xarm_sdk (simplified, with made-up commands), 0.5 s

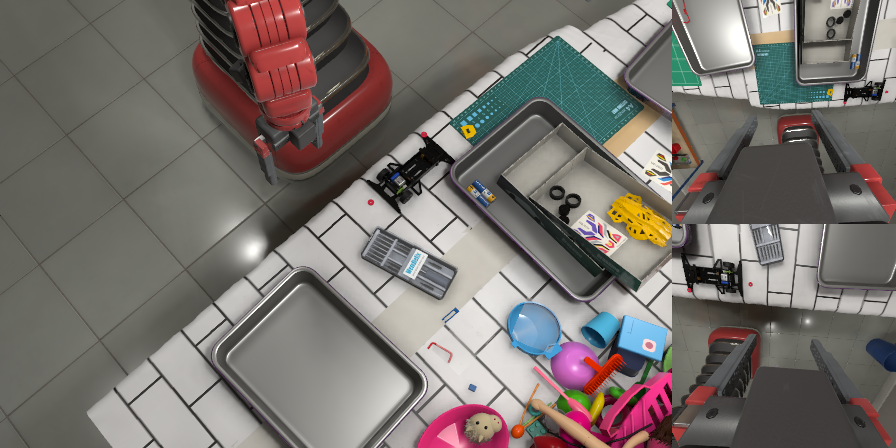R 565 -413 945, 0 0 -100, 0 -100 0, 80. L 706 95 1060, 0 0 -100, 0 -100 0, 80. Camera 965 -678 1861, -28 24 -93, 68 73 -2
right.set_servo_cartesian([565.0, -413.0, 945.4, -180.0, 0.0, 0.0])
right.set_gripper_position(850)
left.set_servo_cartesian([706.4, 95.4, 1059.5, -180.0, 0.1, 0.0])
left.set_gripper_position(850)

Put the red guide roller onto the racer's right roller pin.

right.set_servo_cartesian([563.9, -413.5, 950.4, -180.4, -2.4, 1.2])
right.set_gripper_position(399)
left.set_servo_cartesian([701.8, 64.8, 1053.8, -181.9, -2.2, -5.2])
left.set_gripper_position(425)
